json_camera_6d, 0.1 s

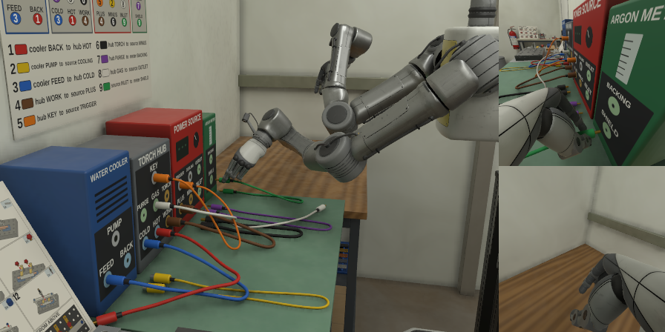R 263 -285 1833, -41 90 13, -21 -23 95, 18, tips 15 27 134, 16 75 136, 7 47 80, -11 43 71. L -70 37 1505, -56 74 36, 23 -28 93, 0, tips 17 -40 134, 17 -64 135, 7 -48 68, -11 -46 60. Base. Camera 507, 0 -96 -27
{"right": {"position": [0.263, -0.285, 1.833], "rotation": [-0.888, -0.360, -0.286, -0.212, -0.231, 0.949], "gripper": 0.018, "thumb": [0.015, 0.027, 0.134], "index": [0.016, 0.075, 0.136], "middle": [0.007, 0.047, 0.080], "ring": [-0.011, 0.043, 0.071]}, "left": {"position": [-0.070, 0.037, 1.505], "rotation": [-0.795, -0.607, 0.011, 0.227, -0.281, 0.932], "gripper": 0.000, "thumb": [0.017, -0.040, 0.134], "index": [0.017, -0.064, 0.135], "middle": [0.007, -0.048, 0.068], "ring": [-0.011, -0.046, 0.060]}, "base": [0.000, 0.000, 0.000]}

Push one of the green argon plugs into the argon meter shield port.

{"right": {"position": [0.263, -0.286, 1.833], "rotation": [-0.888, -0.360, -0.287, -0.212, -0.233, 0.949], "gripper": 0.018, "thumb": [0.015, 0.027, 0.134], "index": [0.016, 0.076, 0.136], "middle": [0.007, 0.047, 0.080], "ring": [-0.011, 0.043, 0.071]}, "left": {"position": [-0.069, 0.036, 1.504], "rotation": [-0.796, -0.605, 0.007, 0.227, -0.288, 0.930], "gripper": 0.000, "thumb": [0.022, -0.078, 0.114], "index": [0.025, -0.026, 0.113], "middle": [0.007, -0.048, 0.068], "ring": [-0.011, -0.046, 0.060]}, "base": [0.000, 0.000, 0.000]}
